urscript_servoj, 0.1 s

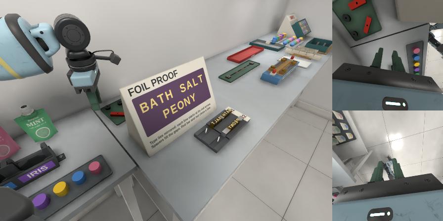R joints 115 82 -57 127 107 -111 78, 361 -383 985, 0 2 -100, -49 -87 -1, 26. L joints 131 64 -87 101 97 -101 -20, 500 377 942, -2 0 -100, -84 -54 1, 26. Torso joints 332. Base. Head 21 40. Camera 217 30 1242, 71 27 -65, 36 -93 0
servoj([2.0142, 1.4256, -0.9915, 2.2182, 1.8610, -1.9338, 1.3620]) # right
rq_move(194) # right
servoj([2.2949, 1.1168, -1.5269, 1.7646, 1.6897, -1.7594, -0.3428]) # left
rq_move(194) # left
set_torso([0.332])
set_base([0.000, 0.000, 0.0000])
set_head([0.3667, 0.7047])

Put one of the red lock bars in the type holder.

servoj([2.0130, 1.4258, -0.9924, 2.2177, 1.8599, -1.9330, 1.3609]) # right
servoj([2.2413, 1.0713, -1.5800, 1.6195, 1.6276, -1.6664, -0.6107]) # left
